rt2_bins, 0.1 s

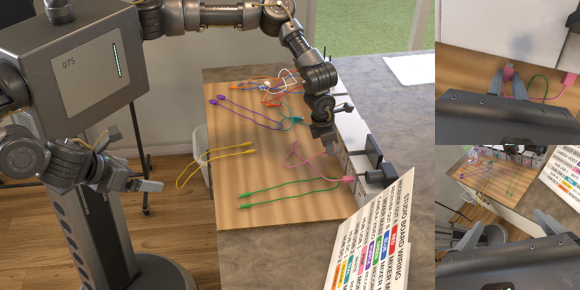R 433 -143 358, 4 75 -66, 100 -6 0, 110. L 573 500 71, 14 22 -96, 69 -72 -7, 21. Base. Camera 1078 -602 1028, -52 59 -62, 77 63 -6

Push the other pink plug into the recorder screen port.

0 128 128 128 128 128 128 0 128 128 128 125 126 128 230 128 128 128
